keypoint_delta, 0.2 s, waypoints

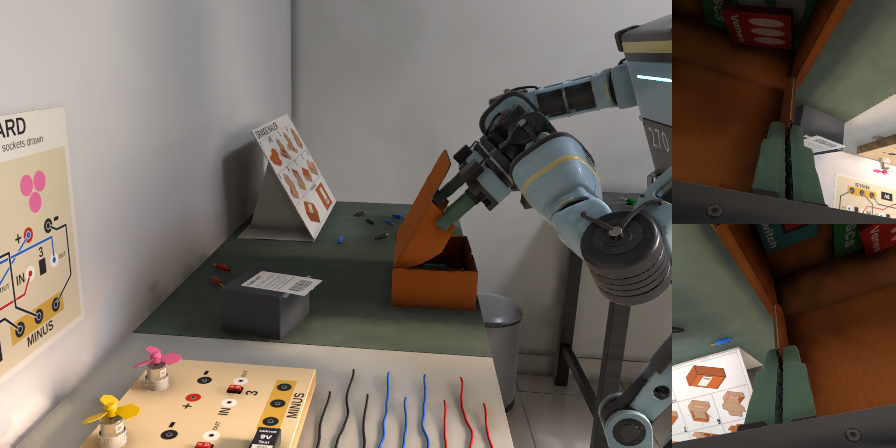R 219 294 1289, -69 72 10, -19 -4 -98, 2. L 195 291 1088, -69 72 6, -5 4 -100, 2. Base. Camera 1232, 0 26 96, 100 -1 0

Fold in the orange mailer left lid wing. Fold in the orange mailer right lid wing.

R523531500478477495481478503 L524534496477476508478477499 B500500500
